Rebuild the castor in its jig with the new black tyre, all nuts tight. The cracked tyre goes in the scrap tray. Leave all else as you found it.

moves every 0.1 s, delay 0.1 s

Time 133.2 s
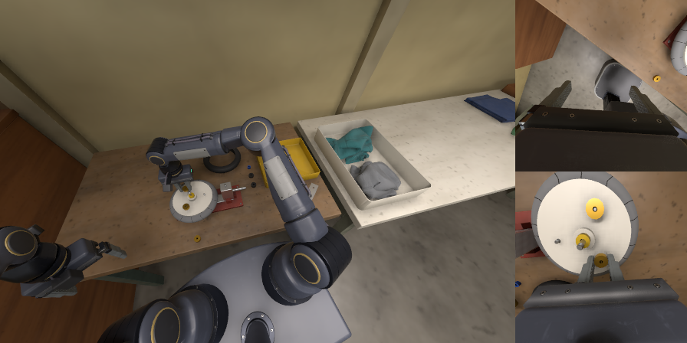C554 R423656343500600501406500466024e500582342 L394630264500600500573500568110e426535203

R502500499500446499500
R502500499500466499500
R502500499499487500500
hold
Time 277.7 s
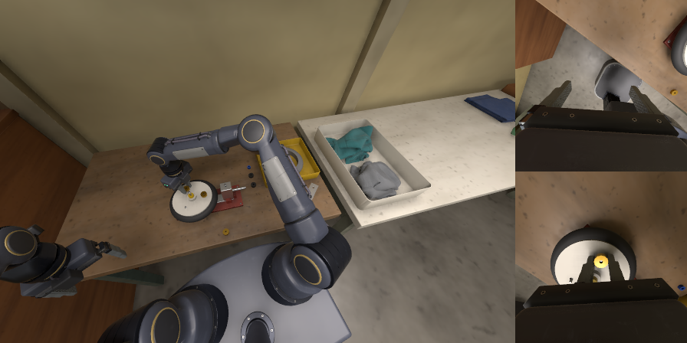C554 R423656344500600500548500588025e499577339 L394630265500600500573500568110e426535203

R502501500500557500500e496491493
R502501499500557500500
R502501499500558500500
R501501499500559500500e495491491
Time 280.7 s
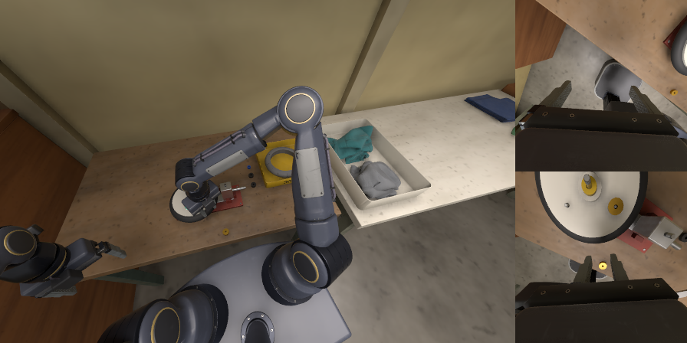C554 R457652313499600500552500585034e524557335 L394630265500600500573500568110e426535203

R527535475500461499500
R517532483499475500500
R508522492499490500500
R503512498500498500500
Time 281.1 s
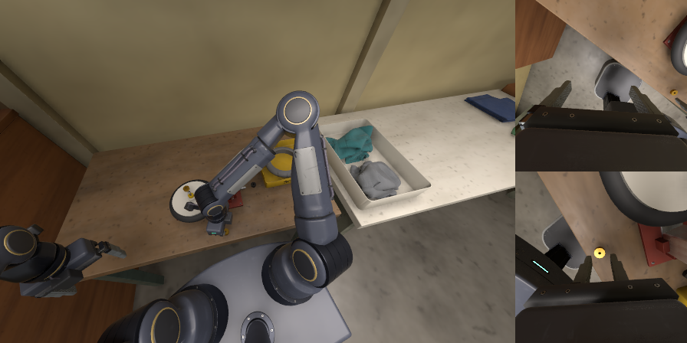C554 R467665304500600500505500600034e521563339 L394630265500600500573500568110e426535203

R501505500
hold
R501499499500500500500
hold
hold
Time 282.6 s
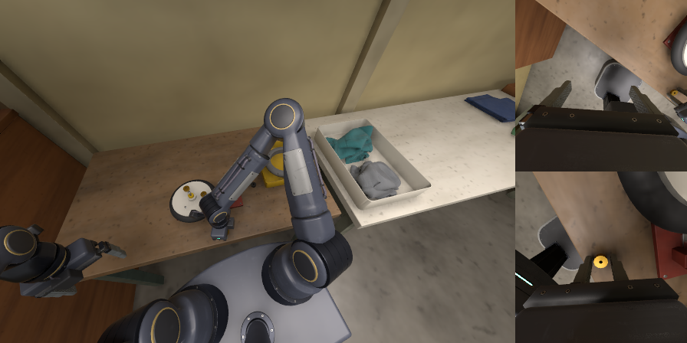C554 R467674304500600500505500600034e516567341 L394630265500600500573500568110e426535203

hold
hold
hold
R501500499500500500466
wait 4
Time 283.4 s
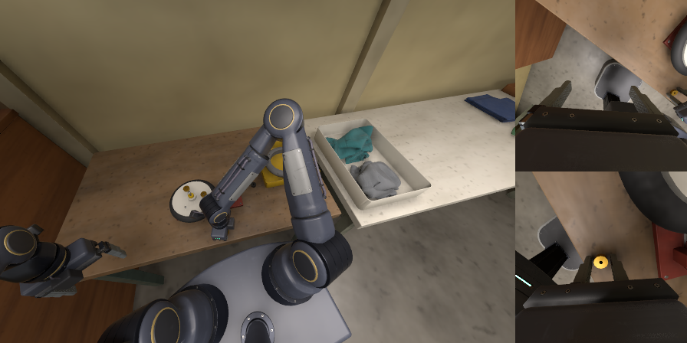C554 R467674304500600500505500600025e516567341 L394630265500600500573500568110e426535203

hold
R500496500
R501492499
R498483501500494500500e509495499
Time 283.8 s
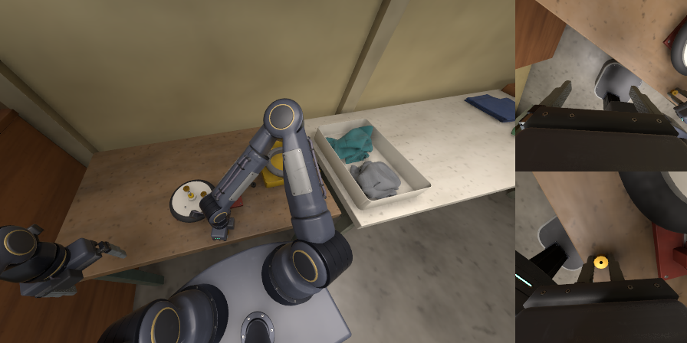C554 R466673304500600500505500600025e517566340 L394630265500600500573500568110e426535203

R493472503500481500500e513494500
R487467507500467500500e512496501
R482470508500456500500e506503504
R479475510500450500500e501510506
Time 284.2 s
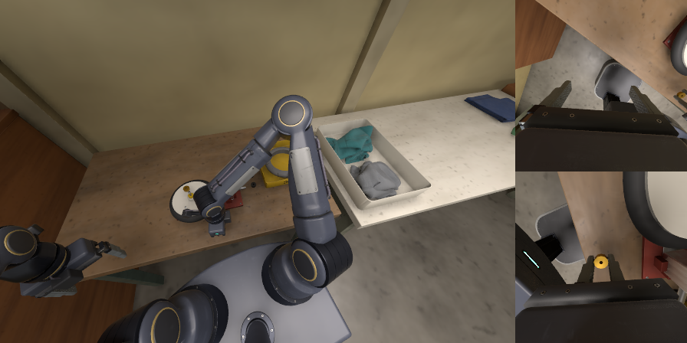C554 R462662306500600500471500596025e521566341 L394630265500600500573500568110e426535203

R479479510500448500500e497513507
R479482509500448501500e494514507
R478483510501446501500e492514507
R479485510501447500500e490515506
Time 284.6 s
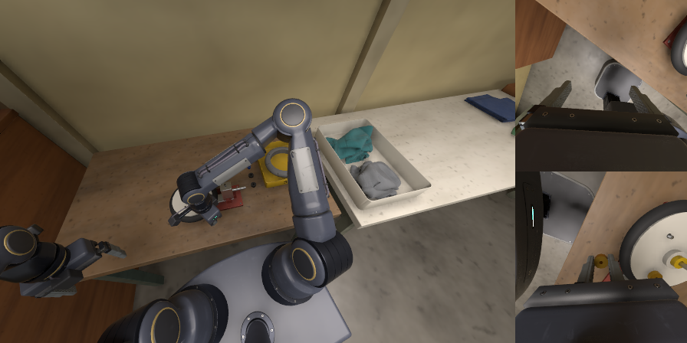C554 R454654310500600499418501557025e520570343 L394630265500600500573500568110e426535203

R479485510500447500500e489515505
R479485510500446500500e488515504
R478486510500447501500e487514503
R478487510500447501500e486512501
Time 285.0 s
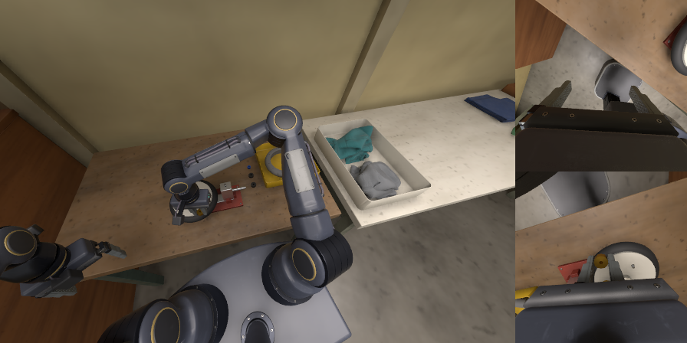C554 R444647315501600500403500475025e514578346 L394630265500600500573500568110e426535203

R479486510500446500500e485512500
R479487510501446500500e484512499
R479488510500446501500e483513499
R481493510500451501500e484513499
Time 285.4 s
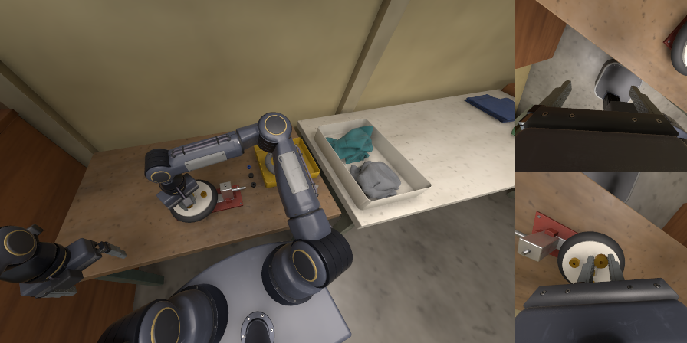C554 R434642320500600500449500414025e507583345 L394630264500600500573500568110e426535203

R483500508500456500500
R488506506501468500500
R495510502500484501500
R499509500500495501500
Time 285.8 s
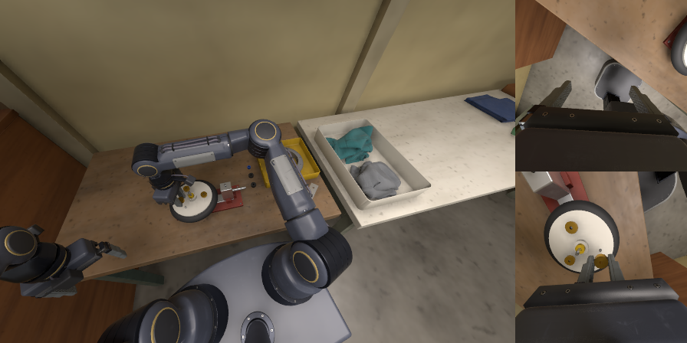C554 R428643323500600500502500400025e503587345 L394630265500600500573500568110e426535203

hold
hold
hold
hold
hold
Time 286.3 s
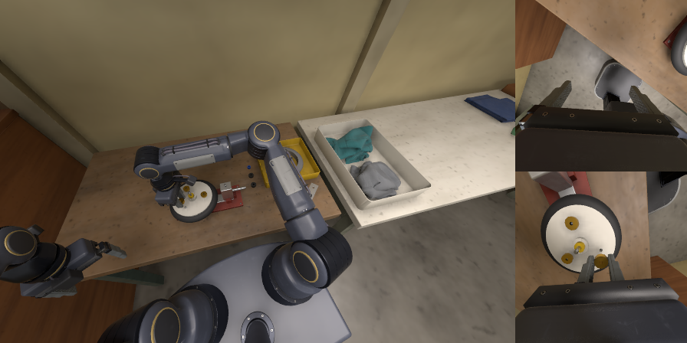C554 R427645323500600500503500400025e502588345 L394630264500600500573500568110e426535203

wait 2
R502505500
R502511500
R501516500
R501516500
R501513500
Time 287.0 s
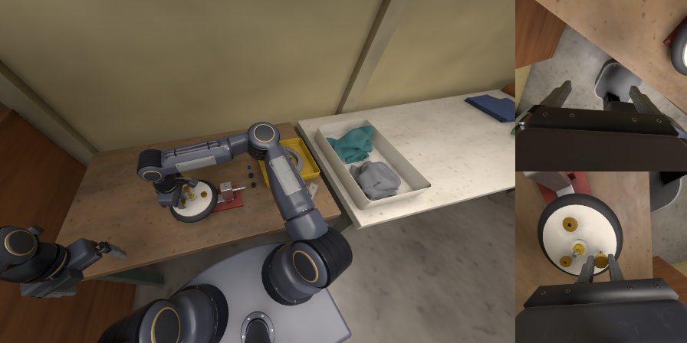C554 R427650323500600500503500400025e502590346 L394630264500600500573500568110e426535203

R501509500
R501507499e498507501
R501507499e498507501
R501506499e499505501
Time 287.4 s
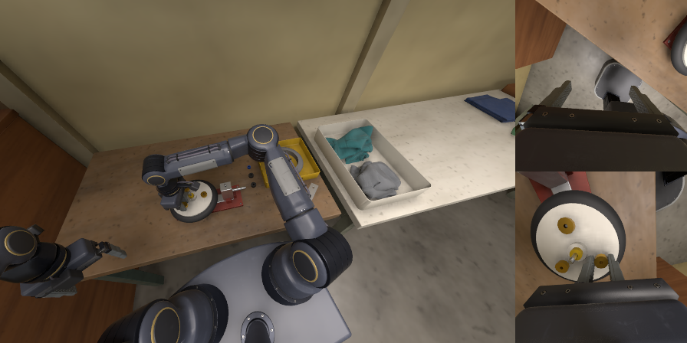C554 R427654323500600500503500400025e502593346 L394630264500600500573500568110e426535203

R501504500e500504501
Re499502500
hold
hold
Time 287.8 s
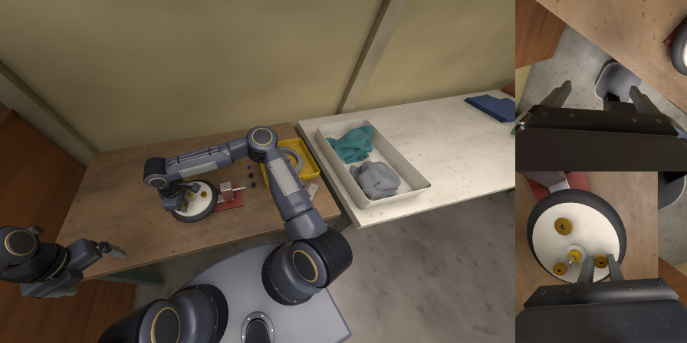C554 R427656323500600500503500400025e502593346 L394630265500600500573500568110e426535203

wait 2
R501500500500501500500
R501500500500503500500
R501500500500508500500
R501500500500516500500
R501501500500533500500
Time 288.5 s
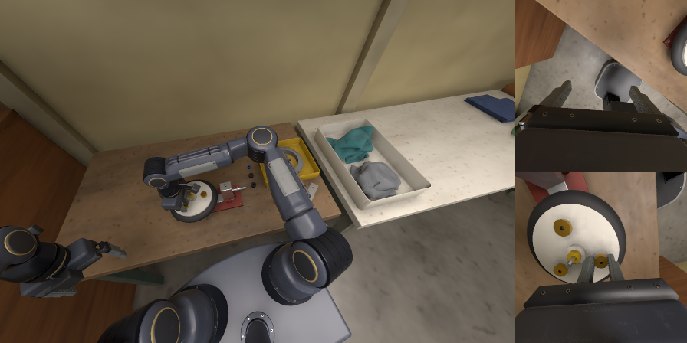C554 R427656323500600500498500400025e502593346 L394630265500600500573500568110e426535203

R501501500500548500500e501495499
R501501500500556501500
R501501500500558501500e501494499
R501500500500559501500
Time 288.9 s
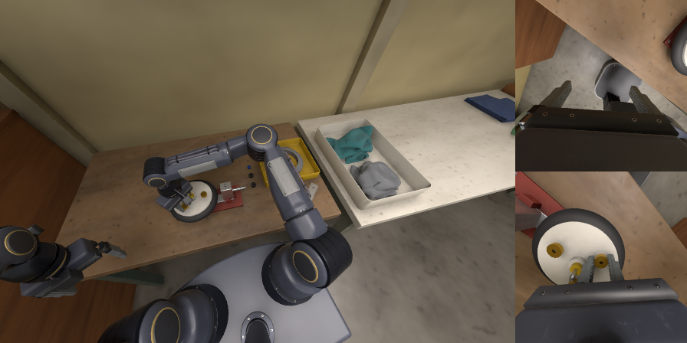C554 R427656323500600500441500419025e502590346 L394630265500600500573500568110e426535203

R501500500500557500500e501493498
R501501500500558500500
R501501500500558500500e500492497
R501500500500558501500
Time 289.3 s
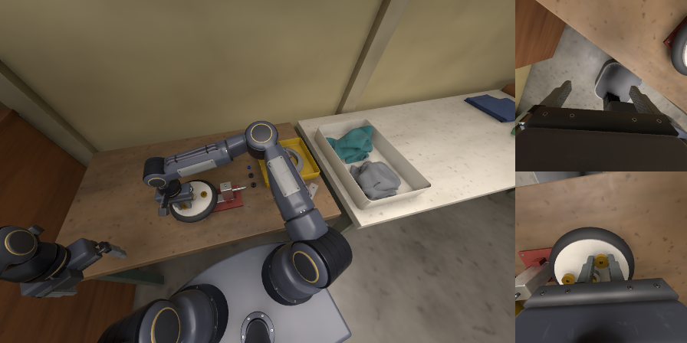C554 R427656323500600500400500500025e502586344 L394630265500600500573500568110e426535203

R501500500500558501500e499490496
R501500500501557500500
R501500500501558500500e499490495
R502500500501557500500
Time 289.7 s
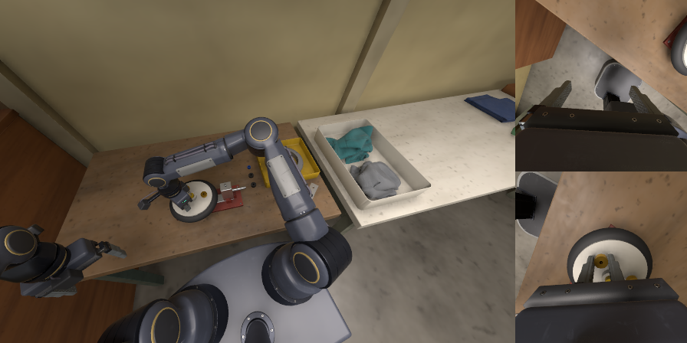C554 R427656323500600500434500575025e501581342 L394630265500600500573500568110e426535203

R502500500500557500500
R502500500500558500500e499488494
R502500500501557500500
R502500500501557500500e498490494
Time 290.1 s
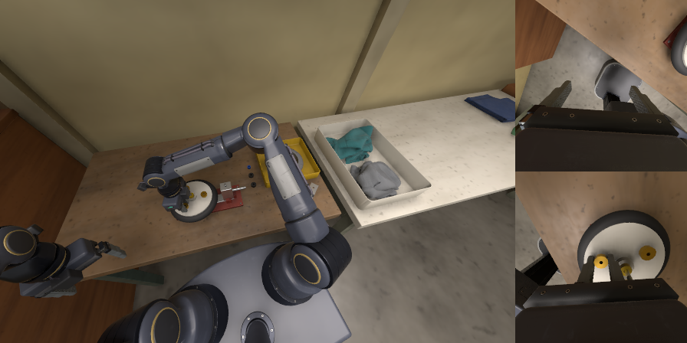C554 R427656323500600500511500599025e501576339 L394630265500600500573500568110e426535203

R501500500500558500500
R501500500500557500500
R501500500501557500500e496488490
R502500499501558500500
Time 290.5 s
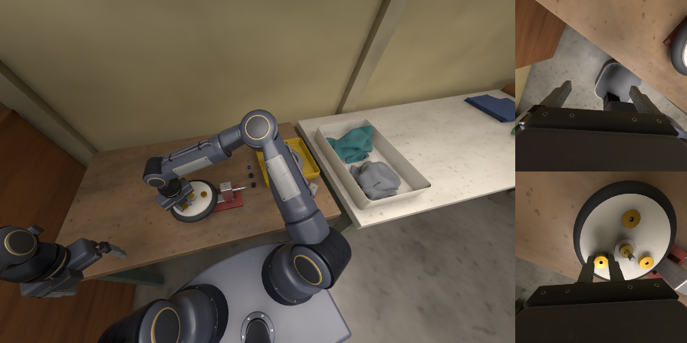C554 R427656323500600500581500558025e500571336 L394630265500600500573500568110e426535203

R502500499500558500500
R501500499500557500500e496488490
R501500499500553500500
R501500500500534500500
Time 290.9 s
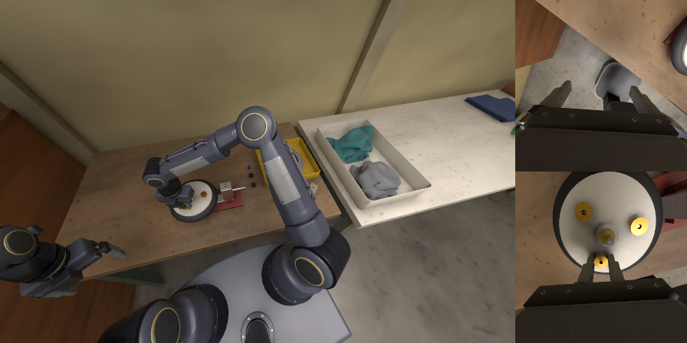C554 R427656323500600500599500489025e499566332 L394630265500600500573500568110e426535203

R501500499500513500500
hold
hold
hold
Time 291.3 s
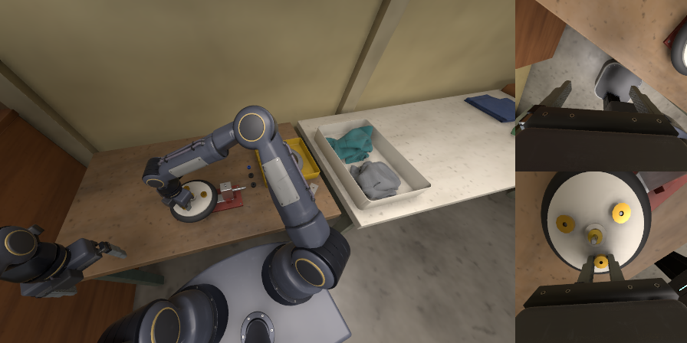C554 R427656323500600500591500459025e498565330 L394630265500600500573500568110e426535203

R501500499500499500510
R501500499500497500508
R501500499500492500500
R501500499500484500500
R501500500500467500500e502510509
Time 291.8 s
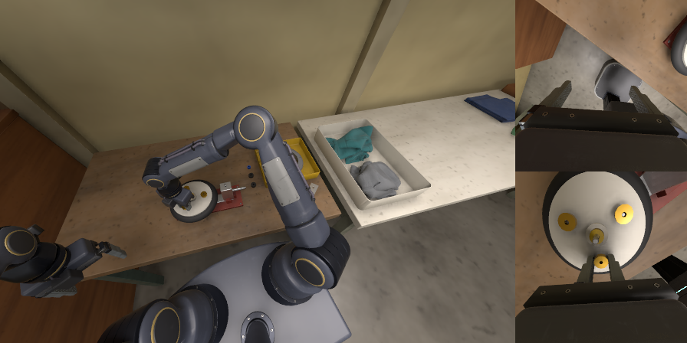C554 R427656323500600500596500471033e498565331 L394630265500600500573500568110e426535203

R501499500500452500500
R502499500500444500500
R501499499500442500500e503514511
R501499500500443500500
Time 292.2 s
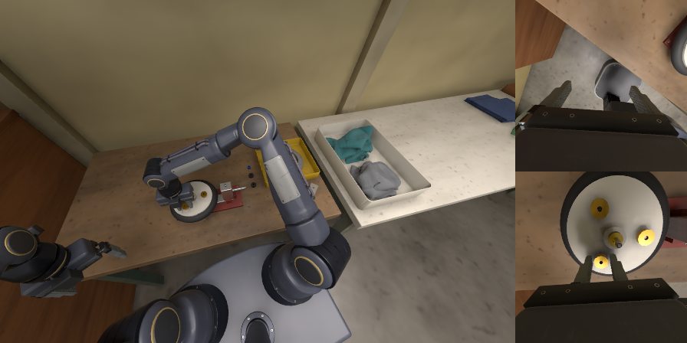C554 R427656323500600500590500544033e500570336 L394630265500600500573500568110e426535203

R501499500500442500500
R501499500500443500500e502514509
R501499499500443500500
R501500500500442500500
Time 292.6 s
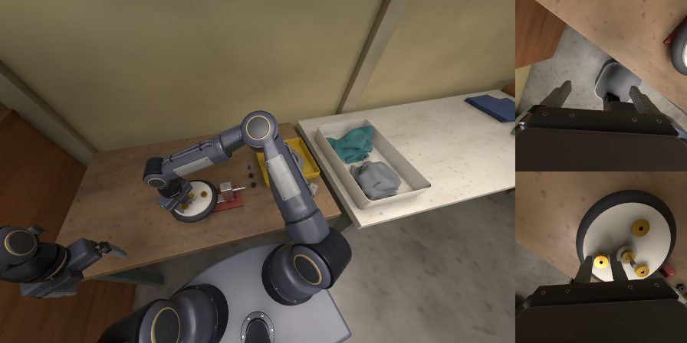C554 R427656323500600500536500593033e501574338 L394630265500600500573500568110e426535203

R501499499501443500500e501513507
R501499500500443500500
R502500500500442500500
R502500500500443500500e501511505
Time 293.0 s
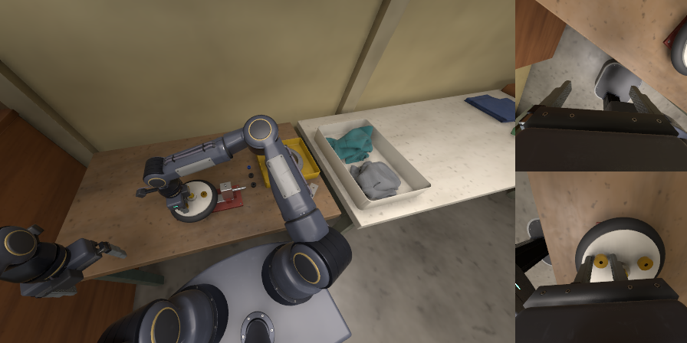C554 R427656323500600500455500589033e501580342 L394630265500600500573500568110e426535203

R501499499500443500500
R501499500500443500500e501512505
R501499499500443500500
R501499499500442500500e501511504
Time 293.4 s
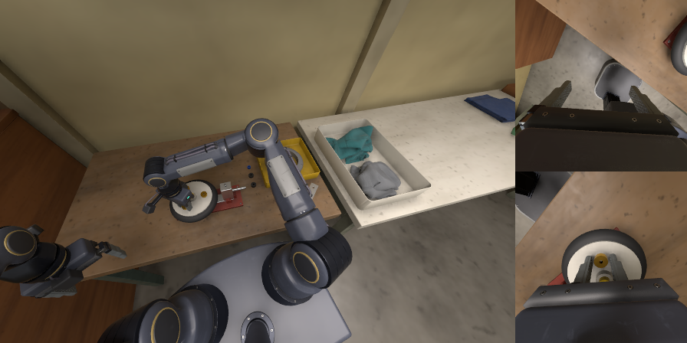C554 R428656323501600500401501516033e502585344 L394630264500600500573500568110e426535203

R501499499500443501500
R501500500500443500500e501511504
R501499500500443500500
R501499500500443500500e500510503
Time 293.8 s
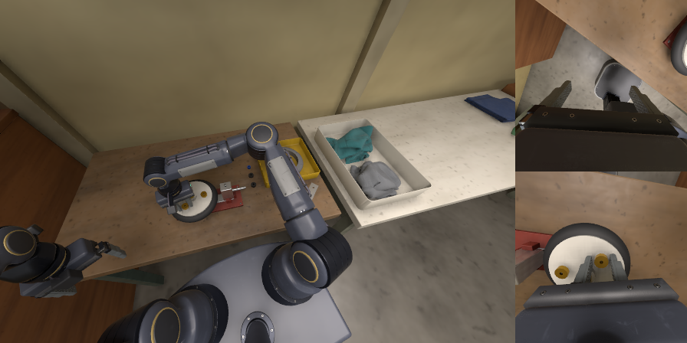C554 R427656323500600500416500446033e502589345 L394630265500600500573500568110e426535203

R501499499500444500500
R501500499500442500500e499509502
R501499499500446500500
R502499500500465501500
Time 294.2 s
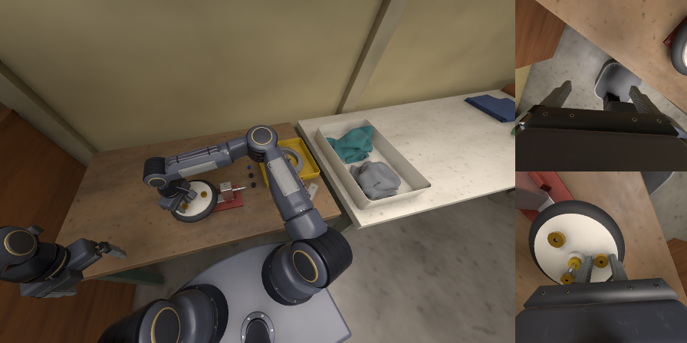C554 R427656323501600500483500401033e502592346 L394630265500600500573500568110e426535203

R501499500500487501500
hold
hold
hold
R501499499500502500467
